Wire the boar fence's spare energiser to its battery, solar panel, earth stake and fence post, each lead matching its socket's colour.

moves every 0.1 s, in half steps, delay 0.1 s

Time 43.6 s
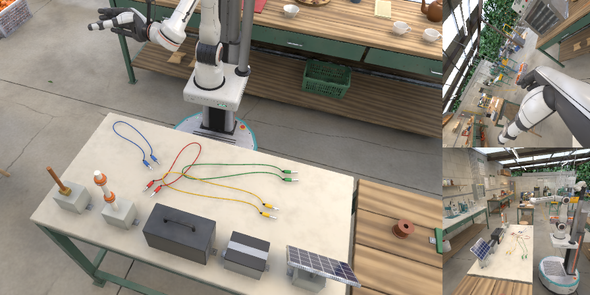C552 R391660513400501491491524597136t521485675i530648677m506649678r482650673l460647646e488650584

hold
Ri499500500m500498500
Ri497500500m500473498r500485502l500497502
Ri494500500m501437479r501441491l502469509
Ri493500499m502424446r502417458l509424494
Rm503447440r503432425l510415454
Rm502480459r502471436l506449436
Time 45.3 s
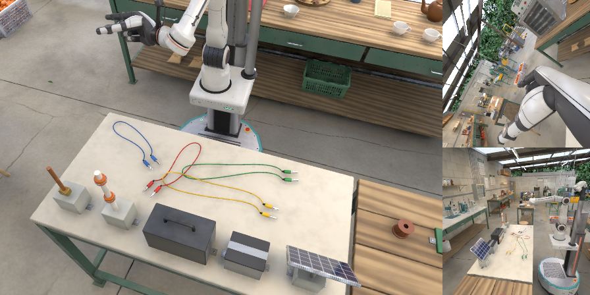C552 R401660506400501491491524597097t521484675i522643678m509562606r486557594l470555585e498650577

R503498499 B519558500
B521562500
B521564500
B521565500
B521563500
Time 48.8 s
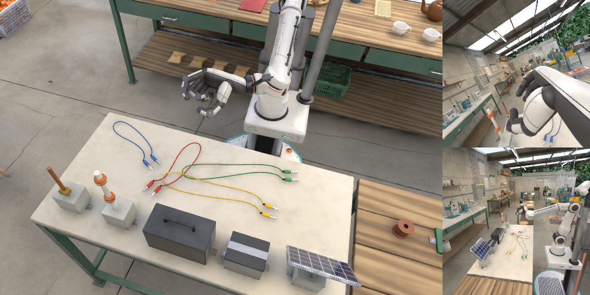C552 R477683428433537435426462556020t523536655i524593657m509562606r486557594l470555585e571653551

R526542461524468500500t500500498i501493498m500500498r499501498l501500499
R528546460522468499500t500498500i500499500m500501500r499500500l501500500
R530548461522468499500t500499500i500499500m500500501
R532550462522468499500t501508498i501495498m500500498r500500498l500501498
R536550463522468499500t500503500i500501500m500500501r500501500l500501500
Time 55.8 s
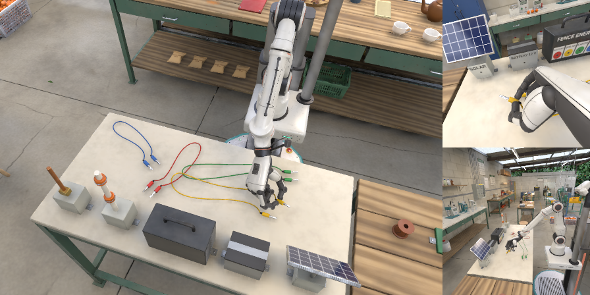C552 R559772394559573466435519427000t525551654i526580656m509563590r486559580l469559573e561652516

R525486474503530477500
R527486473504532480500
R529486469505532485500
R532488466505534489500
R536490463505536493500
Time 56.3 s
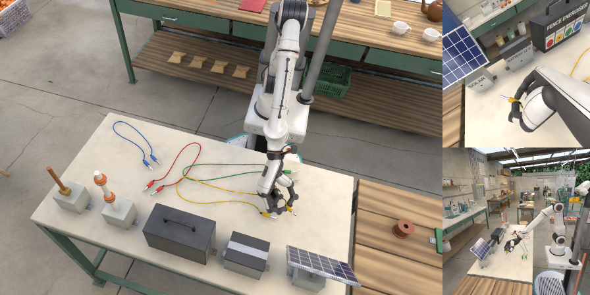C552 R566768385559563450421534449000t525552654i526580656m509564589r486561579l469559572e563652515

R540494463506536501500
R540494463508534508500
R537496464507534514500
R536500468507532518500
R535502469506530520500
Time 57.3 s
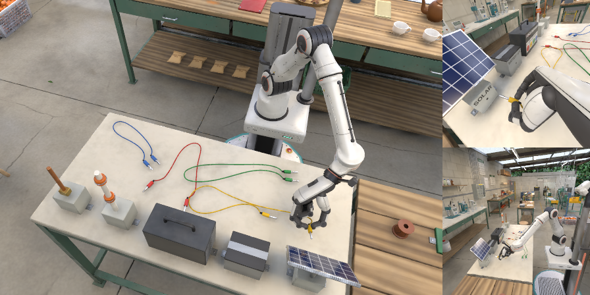C552 R582769366504576436401513510000t525552654i526580656m509564589r486561579l469559572e580661491

R521512472497532518500
R516512472494530513500
R509514474494522508500
R500514476496514505500
R496508485
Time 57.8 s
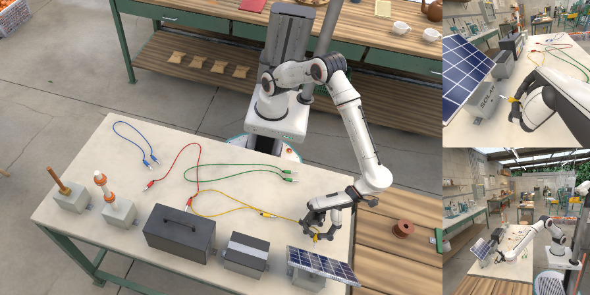C552 R586773359478574436406502534000t525552654i526580656m509564589r486561579l469559572e592676474

Rt501512494i502488493
Rt501510495i502490494
Rt500506497i501494497r499501499
R499498502
hold
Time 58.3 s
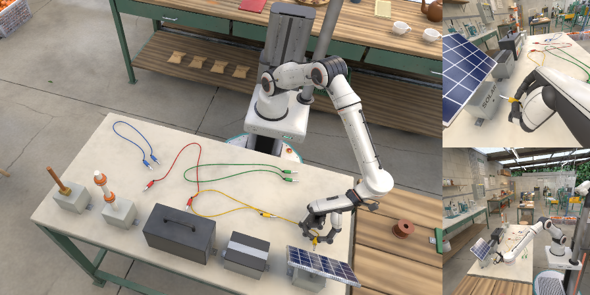C552 R585774358477573436407502535000t525552654i526580656m509564589r485561579l469559572e593679472

hold
R497496503
hold
hold
hold
R497500497512498497500
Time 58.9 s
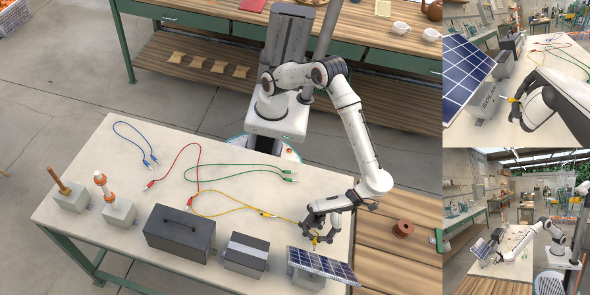C552 R585774358477573436406502535000t525552654i526580656m509564589r485561579l469559572e593679472

R495502491525496493500
R492502488528494490500t501507497
R494504489527494492500
R494504489527494492500
R492506488527494492500t501506497
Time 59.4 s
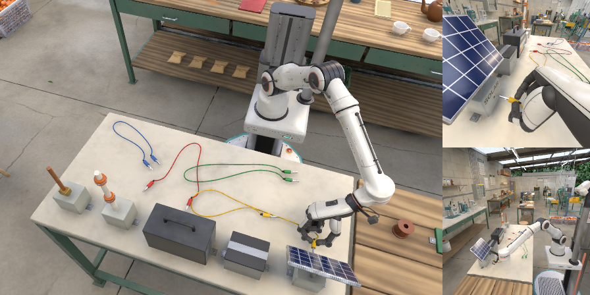C552 R584776356484587453405500532000t525552654i526580656m509564589r485561579l469559572e591681469

R492502488518496495500
R493500486
R496498489
R496496489
R494496489
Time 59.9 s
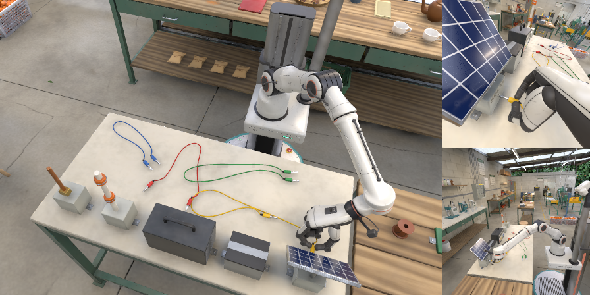C552 R583777352488592462405500530000t525551654i526580656m509564589r485561579l469559572e590687464

R493498491
R495498496
hold
hold
hold
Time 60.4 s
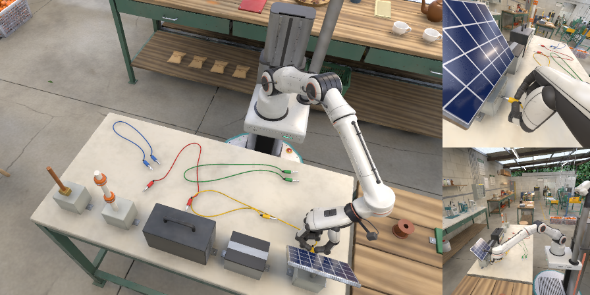C552 R582777350488592462405500530000t525551654i526580656m509564589r485561579l469559572e590688462

Rt501509496i501491496m500500501r500500501
R498496499t501510495i502490495
R496496498t501511495i502489495r500501500
R496496498t501512495r500500499
R497496497m500500499r500500499
R496498494500502500500
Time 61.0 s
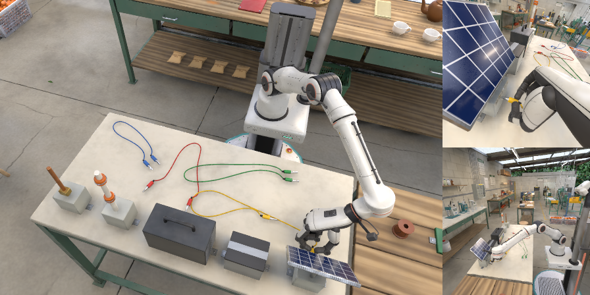C552 R582776349488592462405500530000t525552655i526580657m509564590r486561579l469559572e589689462

R495498491500506500500
R494498489498510499500t503514493i503487492
R492498483498514499500t503517492i503484491
R492500483500514500500t504519490i503482489
R490500483500510500500t505521489i504480488
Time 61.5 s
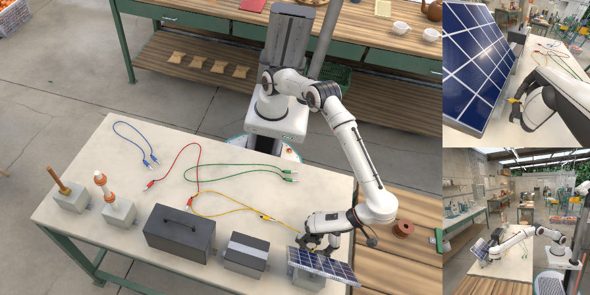C552 R581777347485592463407500538000t523552655i526580657m509564589r486561579l469559572e590694458

R489498480499506502500t507523487i502477485
R490500478t508525486i497477484
R488504482500500500500t509525486i502476484
R488502488498500499500i505476484
Rt506524487
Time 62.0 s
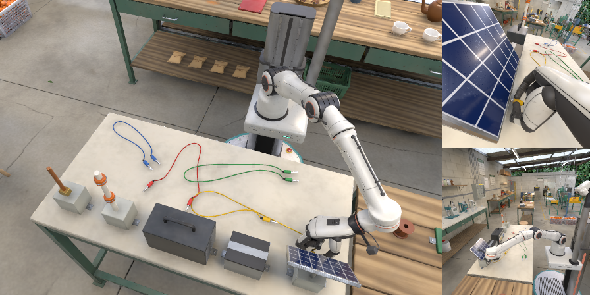C552 R581777343483592464409500541000t522552654i526580657m509564589r486561579l469559572e591703454

hold
hold
R496498500t503513494i503487493
R499498506t500501500i500499500
R499498506t500499500i500501500
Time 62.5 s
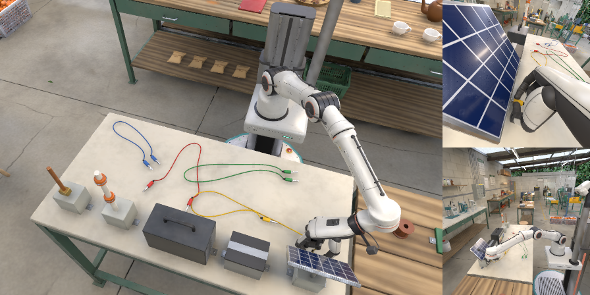C552 R580776343483591463409500541000t522552654i526580657m509564589r486561579l469559572e591703454

Rt500498500i499502500
R502500510t500498499i499503500
R504502517t500497500i499503500
R506502522t501493500i499507499m500499506r500498505l501498505
R506502527t502496500i500505499m500499508
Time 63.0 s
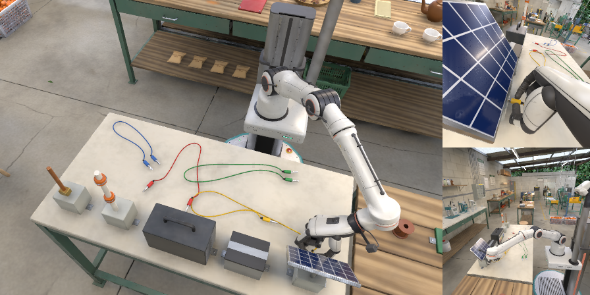C552 R581777345483592463409500542004t522548654i525584657m509564589r486561580l469559572e591701455

R507500525m500499508r500498509l501498508
R504500521m500500509r500498507l501499506
R502500512t501501501m500500508r500501505l500500504
Rm500500503r500500503l500500502
Rm500500503r500500503l500500502
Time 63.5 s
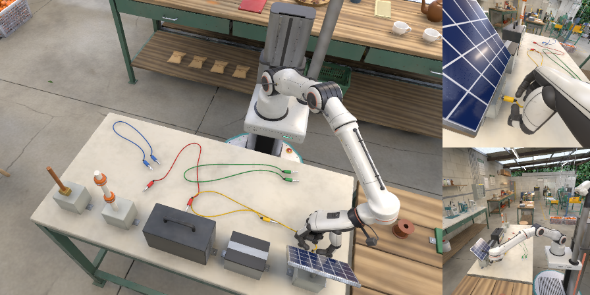C552 R583778350483591463409500541009t524545654i525588657m509562603r486559590l469556582e591695458

hold
Rt500502500i500497500r500499502l501499502
Rt500505500i500495500
Ri500495500
Rt500504500i500495500
Rt500503500i500495500
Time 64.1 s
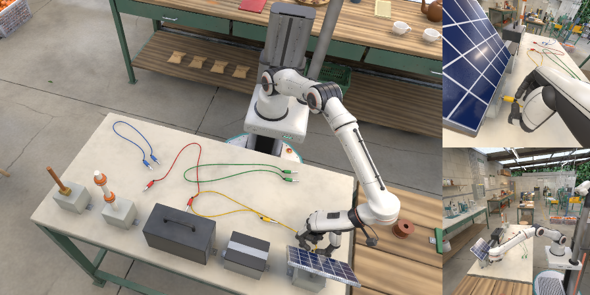C552 R583778350483592463409500542003t524549655i525584657m509562605r486557594l470555585e591696458

Rt500503500i500495500
Rt501504499i501495500
Rt500505499i500500499
Rt501505499i500500499
Rt501504497i501495497r500500499
Rt502511493i502486493m500499496r500500496l500501497
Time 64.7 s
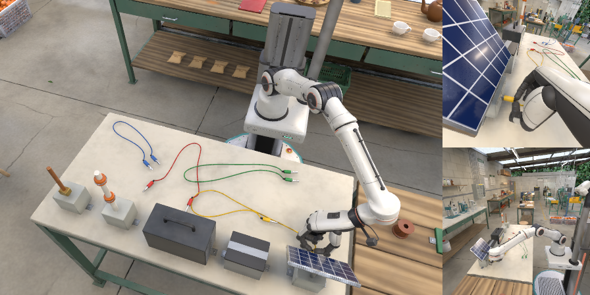C552 R583778350483592463409500542000t524553655i526580657m509562605r486557594l470555585e591696458

Rt503519489i504479488m500499495l501501496
Rt504520489i505480488m500500495r500500496
Ri504481489m500500495r500500496l501501496
Rt504518491i504483491m500500496r500500496
Rt504520489i504481489m500500496r500501496l501501497
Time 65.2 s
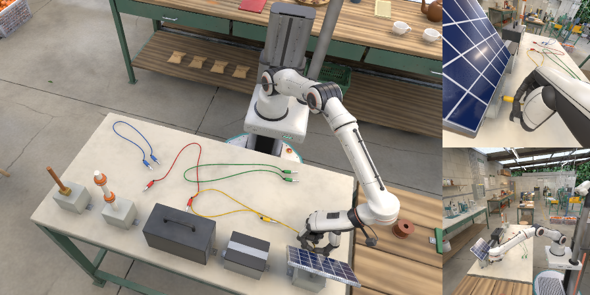C552 R582778350483592464409500542000t523554654i527575655m510562598r486557588l470557579e591696458

Rm500500496r500501496l500501497
R499496497t504521489m500500496r500501496l500501497
R498496495m500500496r499501496l500501497
R497496492m500501496l500501497
R494496489i504480488r499502498
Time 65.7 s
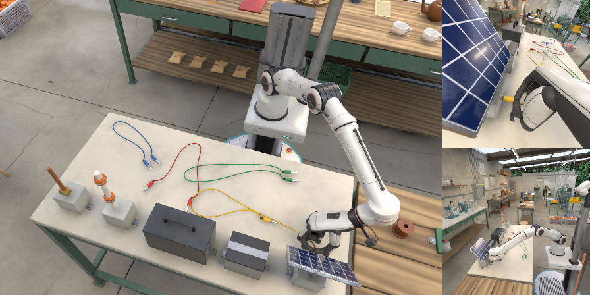C552 R583778350483592464409500542000t523555654i526576656m510562592r486558582l469559574e591696458

R493496486m499502498r500502498
R493496486
R495494487
R494494489
R493494486
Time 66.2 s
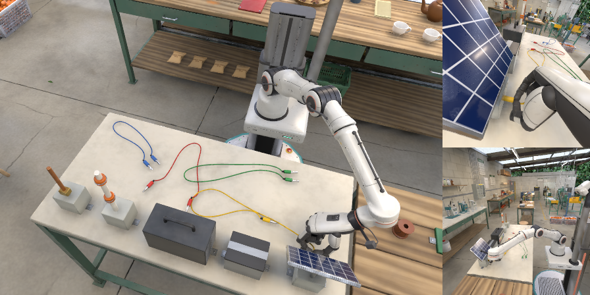C552 R582778348483592464409500542000t523555654i527576656m509564589r486560580l469559572e591698457

R494494484
hold
R495494487
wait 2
R496496494r499501500
R497496501t506512493i503487492m500500503r500500502l501499502
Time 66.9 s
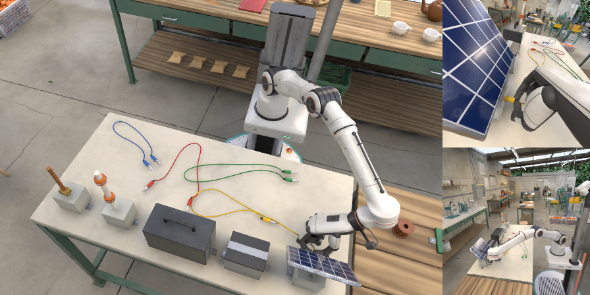C552 R582778347483592463409500543000t521556653i527576656m509564589r486560580l469559572e591699456

Rt504498499i500502497m500498509r500499505l501499505
R498492499t503488502i498513500m500496512r500497511l502496508
R498476510t501487503i495514501m500498511r500498506l501497509
R501464527502494501500t501489501i496512502m500500508
R498458536499482502500t500497499i498504500r500500503
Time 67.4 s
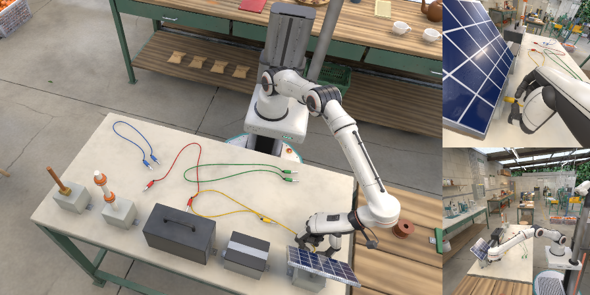C552 R582777348483591463409500542007t525545655i526587656m509561601r486558589l470555581e591696457

R489464536497470503500i499500500l500500502
R479472534494466499500i500498500r500500503
R476476531493464495500r500500503
R473482527491466492500
R469486526488468488500
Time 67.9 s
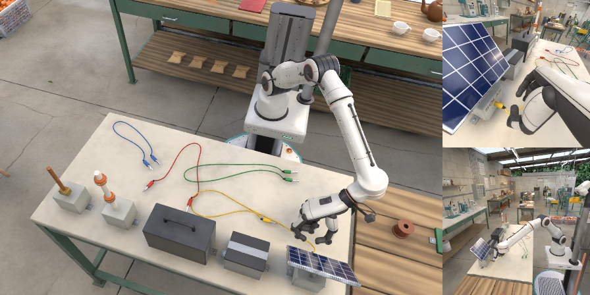C552 R579768356494590456401501517013t525542654i524591657m509561605r486557593l470555585e585674474

R469488526487470486500
R466488524485472485500
R466490524484474482500
R464492524483474479500
R463490525483474479500
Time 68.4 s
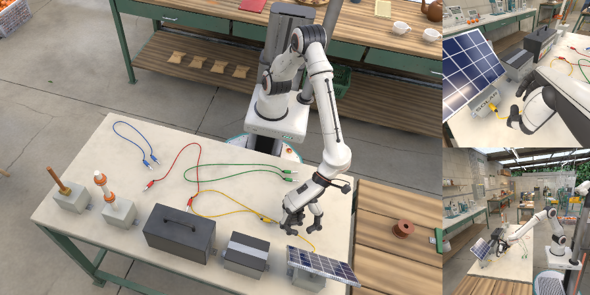C552 R573765361519582446402515487013t525542654i524591657m509561605r486557594l470555585e573659492

R460492526483474479500
R458494527482472481500
R456496527483470484500
R453498528486470487500
R451500527488468493500
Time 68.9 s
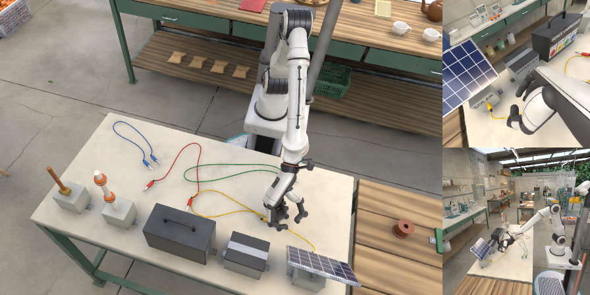C552 R564763368548567443413528459012t525542654i524591657m509561605r486557594l470555585e564654505

R453502528489466500500
R456504527491464505500
R461506525495466511500
R464508522495466515500
R468506519497468518500
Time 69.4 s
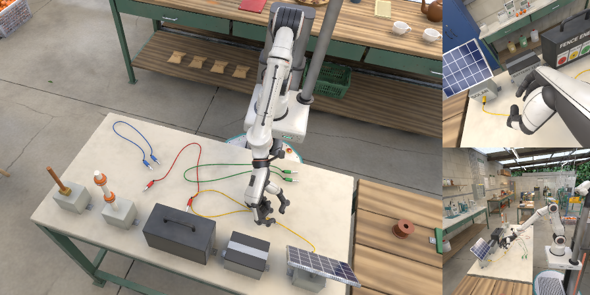C552 R553764376564563456431523432012t525542654i524591657m509561605r486557594l470555585e557654506

R471506518498470519500
R476506516499470522500
R476506516499470523500
R478506515499470523500
R479506513499472522500
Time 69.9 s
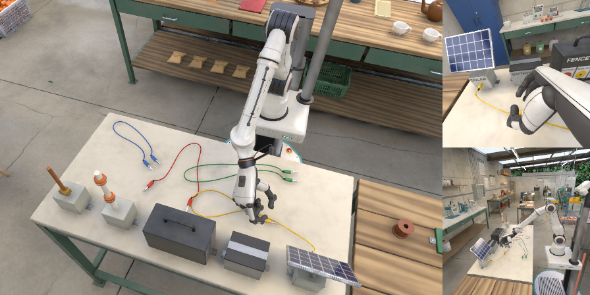C552 R546767381561574474451510414012t525542654i524591657m509561605r486557594l470555585e553655503

R481508514501472522500
R481508514500472524500
R484510513499472523500
R486510512500476520500
R489516510502482516500
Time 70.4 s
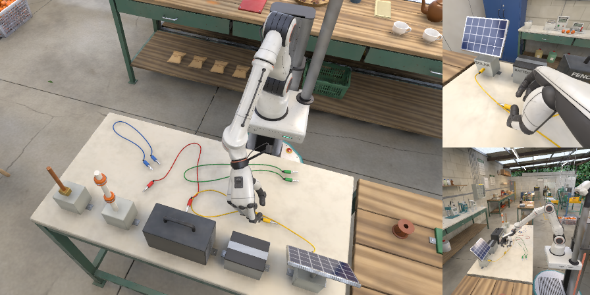C552 R540770385549586488475501403012t525542654i524591657m509561605r486557594l470555585e550657501

R492516508502486512500
R498512506499492506500
hold
hold
hold
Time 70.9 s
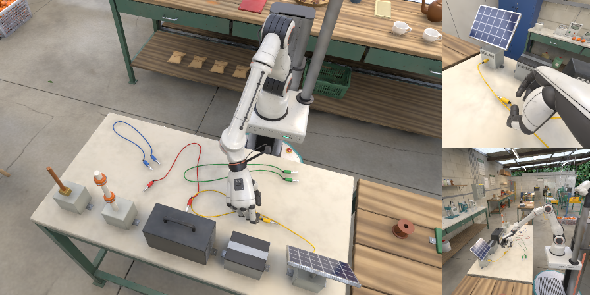C552 R538774387542591494485500401012t525542654i524591657m509561605r486557594l470555585e549658499

hold
hold
hold
R502498501
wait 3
R515514485500502500500
R529528469500504500500
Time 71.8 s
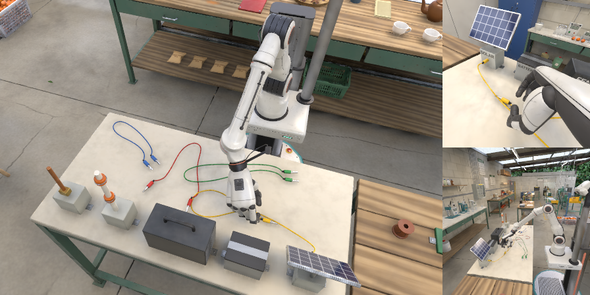C552 R538774387542591494485500401012t525542654i524591657m509561605r486557594l470555585e549658499

R532532470
R523526482
R514520488
R507516494
R503510493
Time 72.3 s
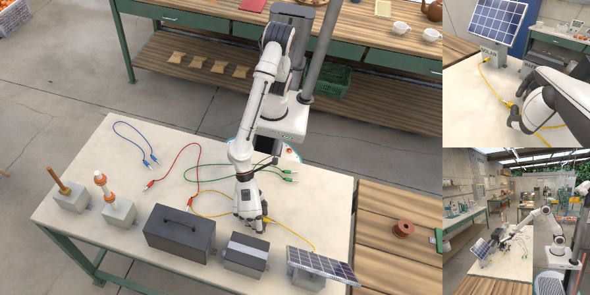C552 R545782380542591494484501401012t525542654i524591657m509561605r486557594l470555585e549661493

R500508491
R497508486
R497508486
R498510490
R497514497
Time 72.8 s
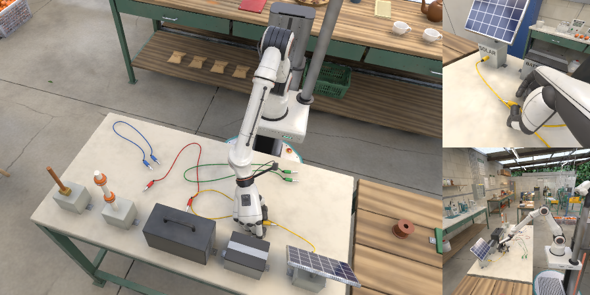C552 R545785377542591493483501401012t525542654i524591657m509561605r486557594l470555585e548663489

R498510499
Rt499501501
hold
Rt498502501
hold
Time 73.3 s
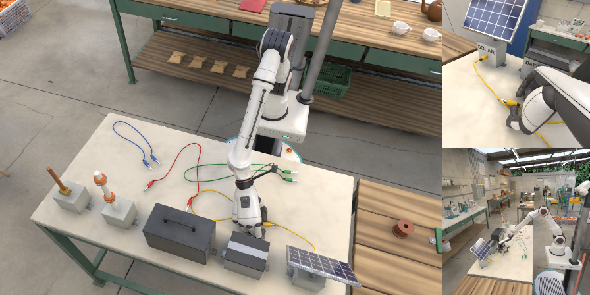C552 R544786376542591494483501401013t526542654i524591657m509561605r486557594l470555585e547664487

R503502503t497502501
R505498504
R505498504
R503500503t498501501
R503504503
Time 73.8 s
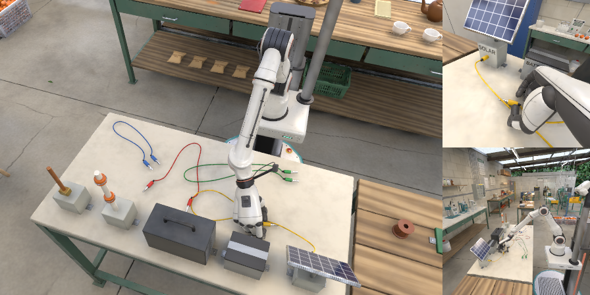C552 R545786376542591494483501401011t524544654i524591657m509561605r486557594l470555585e548663488

R501508503t499500501
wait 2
Rt499499501
hold
Rt500501501i501497500
R504504502t500504501i501494500
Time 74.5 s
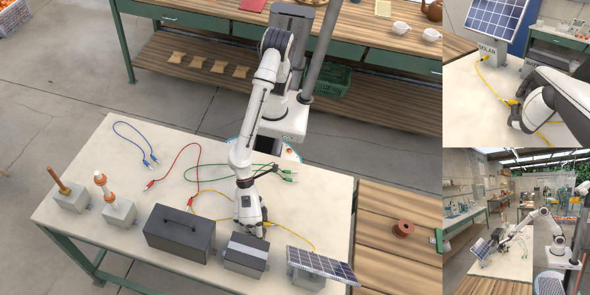C552 R545786377542591494483501401011t524544654i524591657m509561605r486557594l470555585e548663488

R504502502
Rt500498500i500494499
Ri500494499
hold
Ri501495500
